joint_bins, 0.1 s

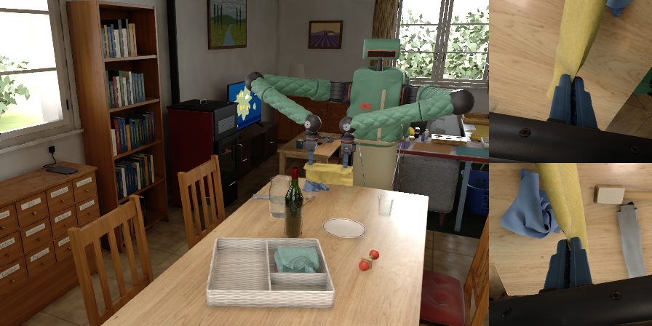R joints 106 52 -120 121 90 -70 -32, 649 -230 176, 0 0 -100, 99 15 0, 3. L joints 98 24 -108 115 90 -74 9, 623 -54 176, 0 1 -100, -99 -15 0, 3. Torso joints 695. Base. Camera 2655 320 811, -87 -40 -30, -42 91 0

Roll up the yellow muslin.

128 132 128 123 129 127 117 14 127 121 129 120 130 127 127 1 128 128 128 128
